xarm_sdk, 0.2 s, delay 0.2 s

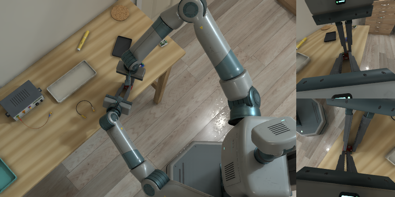R 540 -421 28, 0 0 -100, 96 -30 0, 8. L 561 -394 24, -26 -83 -50, -96 30 0, 24. Camera 545 231 1614, -6 -34 -94, -100 -2 7
right.set_servo_cartesian([540.5, -421.4, 28.1, -180.0, 0.1, 72.8])
right.set_gripper_position(50)
left.set_servo_cartesian([561.0, -394.2, 24.0, -179.8, -59.8, -107.4])
left.set_gripper_position(161)

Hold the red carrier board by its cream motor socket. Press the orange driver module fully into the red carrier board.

right.set_servo_cartesian([540.7, -421.9, 36.3, -180.0, 0.0, 72.9])
right.set_gripper_position(130)
left.set_servo_cartesian([562.5, -387.6, 31.3, -180.0, -59.7, -107.3])
left.set_gripper_position(160)
